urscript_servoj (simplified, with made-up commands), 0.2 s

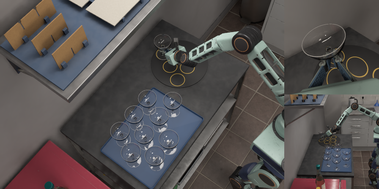R joints 6 58 18 90 44 -29 135, 785 37 79, 78 -12 -61, -14 -99 0, 8. Torso joints 434. Camera -47 771 1623, 41 -26 -88, -67 -73 -9
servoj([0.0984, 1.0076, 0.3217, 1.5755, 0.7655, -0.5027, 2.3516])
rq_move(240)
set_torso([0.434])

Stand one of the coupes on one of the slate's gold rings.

servoj([0.1032, 1.0375, 0.3151, 1.5306, 0.7616, -0.4838, 2.3412])
rq_move(245)
